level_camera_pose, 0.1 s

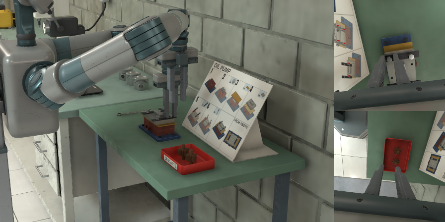R 34 513 1696, 0 100 0, 91 0 41, 30. L 12 665 1985, 0 100 0, -91 0 -42, 21. Camera 756, 0 31 95, 100 0 0
R508628674500600500591500541030 L503666746500600500409500458021

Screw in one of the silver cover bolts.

L503666746500600500452500412021
